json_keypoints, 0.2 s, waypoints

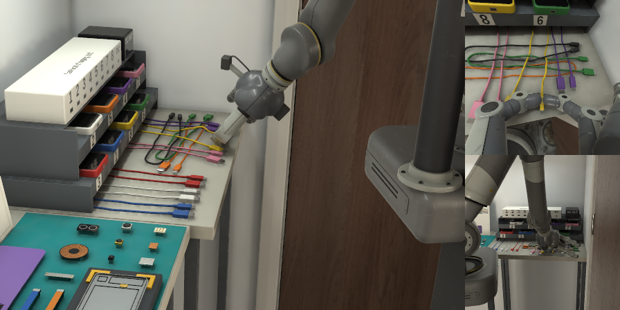R 442 378 862, 36 52 -78, 88 -46 10, 1, tips 0 -14 157, 30 126 155, 0 10 159, -30 121 160. Base. Camera -944 607 1415, 90 -17 -39, -17 -99 4
{"arm": {"points": [399.8, 316.3, 955.3, 433.3, 382.9, 860.7, 451.6, 373.3, 862.7], "thumb": [0.0, -13.7, 157.0], "index": [30.3, 126.2, 155.1], "middle": [0.0, 10.3, 158.9], "ring": [-30.3, 120.9, 160.4]}, "base": [0.0, 0.0, 0.000]}

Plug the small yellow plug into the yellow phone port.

{"arm": {"points": [401.4, 322.7, 961.1, 433.6, 382.3, 861.6, 451.2, 372.9, 863.7], "thumb": [0.0, -2.9, 151.0], "index": [30.3, 126.3, 154.9], "middle": [0.0, -6.7, 149.0], "ring": [-30.3, 121.3, 159.9]}}
